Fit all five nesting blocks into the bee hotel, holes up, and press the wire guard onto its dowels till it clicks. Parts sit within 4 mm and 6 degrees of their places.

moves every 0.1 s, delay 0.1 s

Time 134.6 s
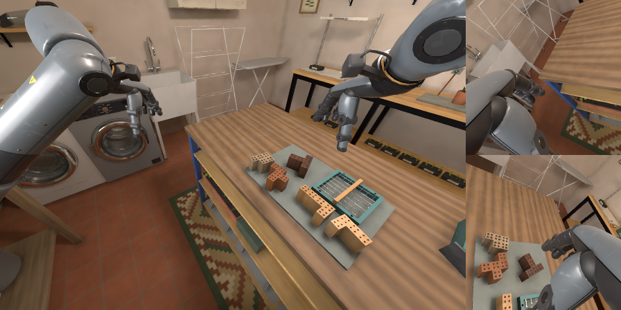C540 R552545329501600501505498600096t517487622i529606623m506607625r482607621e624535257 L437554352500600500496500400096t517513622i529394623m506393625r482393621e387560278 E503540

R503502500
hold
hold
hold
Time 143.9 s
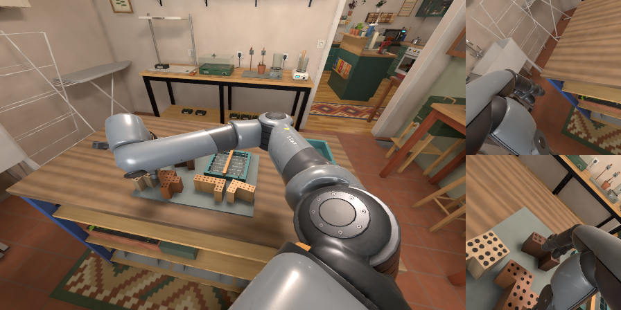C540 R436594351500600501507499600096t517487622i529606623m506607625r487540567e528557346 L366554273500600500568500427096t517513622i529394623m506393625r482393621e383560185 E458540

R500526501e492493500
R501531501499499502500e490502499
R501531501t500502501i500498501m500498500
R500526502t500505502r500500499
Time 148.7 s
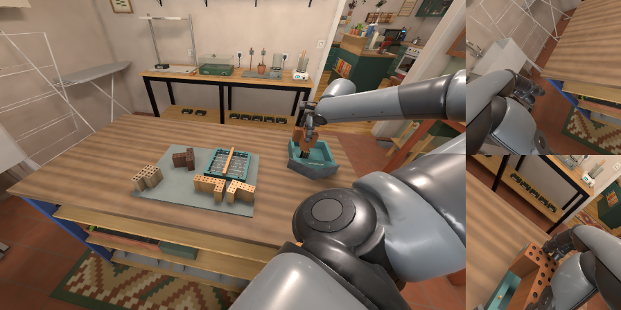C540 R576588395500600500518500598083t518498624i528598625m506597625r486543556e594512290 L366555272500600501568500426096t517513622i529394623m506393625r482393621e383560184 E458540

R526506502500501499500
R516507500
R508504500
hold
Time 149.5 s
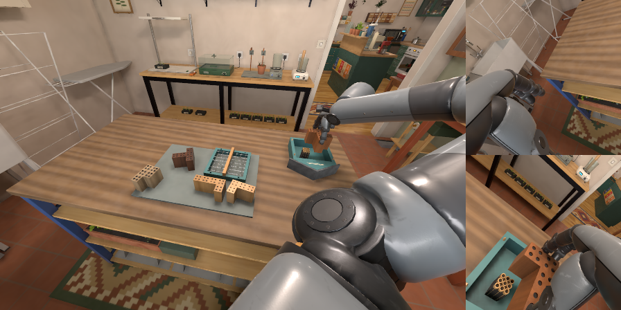C540 R588590395501600500519500598083t517498624i528597625m506597625r486543556e594512290 L366555272500600500568500427096t517513622i529394623m506393625r482393621e383560184 E458540

R501500502
R501500503
R501501503500500501500
hold
hold
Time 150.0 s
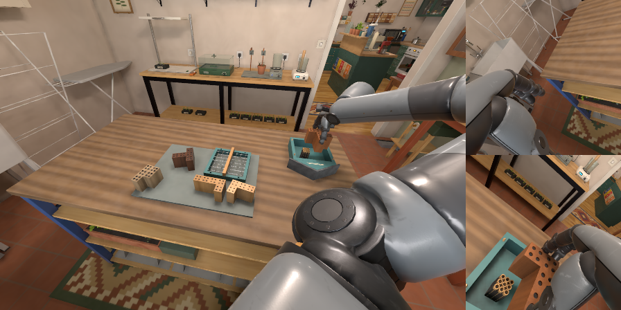C540 R588590396501600500519500598083t516498624i528597625m506597625r486543556e594512290 L366555272500600501568500427096t517513622i529394623m506393625r482393621e383560184 E458540

Rt503538499
R502506503
R502516506499499500500
R502519506
R502512505
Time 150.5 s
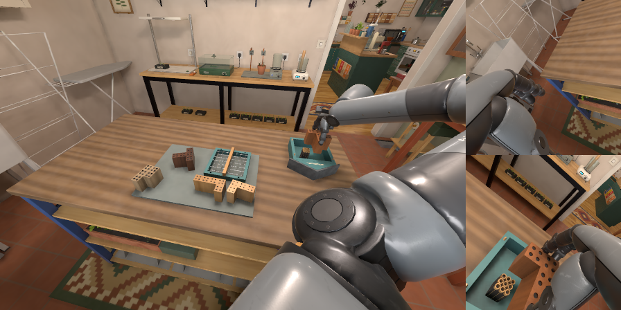C540 R588593397500600500518500598083t516498624i528597625m506597625r486543556e594513292 L366555273500600501568500426096t517513622i529394623m506393625r482393621e383560184 E458540

R502505502
R501503501
R501504501
R501505502
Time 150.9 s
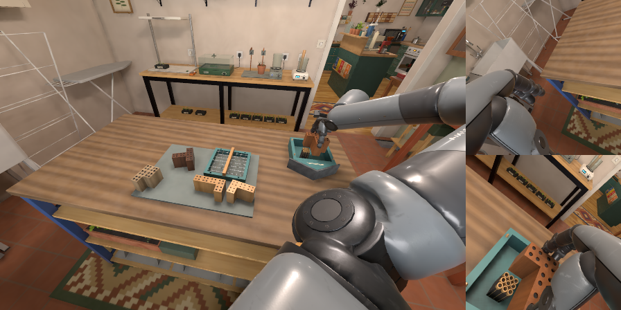C540 R588596397500600500518500598083t516498624i528597625m506597625r486543556e594513294 L366555272500600500568500426096t517513622i529394623m506393625r482393621e383560184 E458540

R501508502
R501511502
R500512502t504538498i499481501m499479498
R501512502
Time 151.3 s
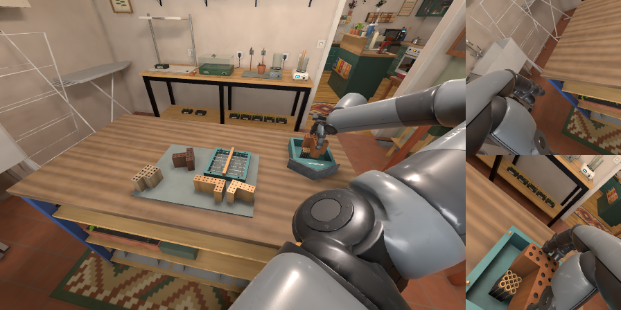C540 R588599397500600500518500598083t516498624i528597625m506597625r486543556e594514295 L366555272500600500568500426096t517513622i529394623m506393625r482393621e383560184 E458540

R501509502
Rt503537499i499482502m499480499
R501502501
R501501501t503535499i499484502m499482499
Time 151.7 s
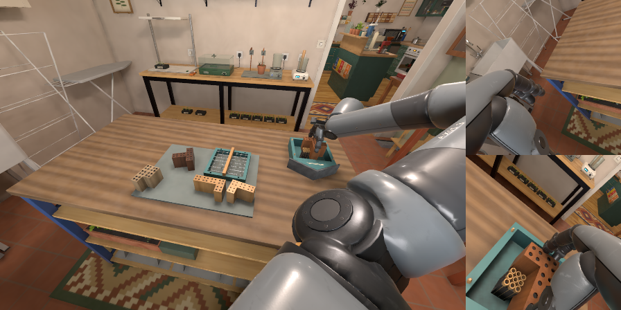C540 R588603397500600500518500598083t517498624i528597625m506597624r486543556e594514296 L366555272500600500568500426096t517513622i529394623m506393625r482393621e383560184 E458540

Rt503534499m499482499
R502505502500499500500t503535499m499481499
R502513501m499481499
R502519500500499501500
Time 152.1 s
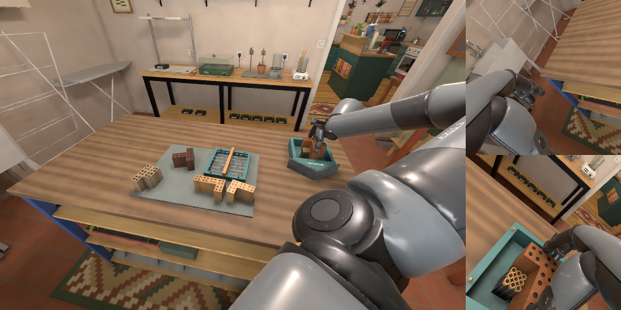C540 R588603397500600500517500598083t518498624i528597625m506597624r486543556e594515297 L366555272500600501568500426096t517513622i529394623m506393625r482393621e383560184 E458540

R501521501
R501518501t501517501i500491501m500491500
R501512502t500499500i500499500m500499500
R501507502i500501500m500501500
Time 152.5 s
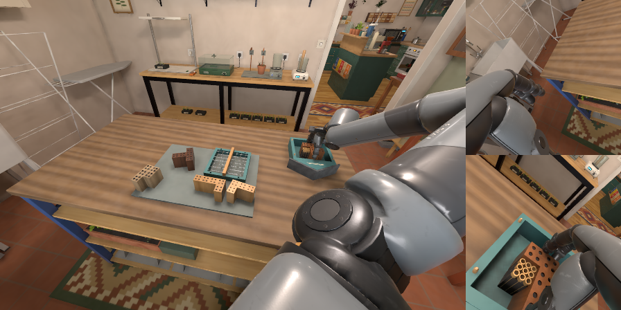C540 R588611397500600500516500599083t518498624i528597625m506597624r486543556e594517300 L366555272500600500568500426096t517513622i529394623m506393625r482393621e383560184 E458540

Rt500499500i500502500m500502500
Rt500500501i500502500m500502500
Rt500499500i500502500m500503500
Rt501498500i500502500m500503500
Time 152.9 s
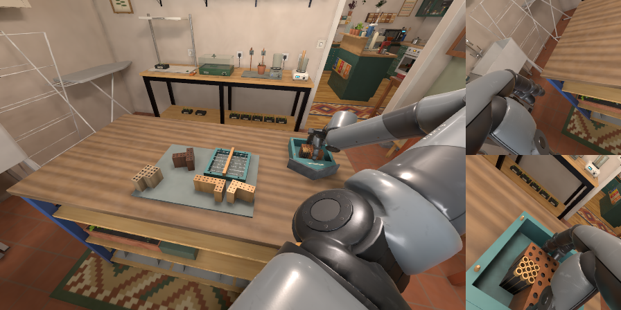C540 R588613397499600500516500599089t517494624i528600625m506600624r486543556e594517300 L366555272500600501568500426096t517513622i529394623m506393625r482393621e383560184 E458540

Rm500502500
Rt500499500m500501500
R502494501t499499500m500501500r500499505
R502482501e502489479
R497475502t499495498i500504499m500505500r500499505e502488477
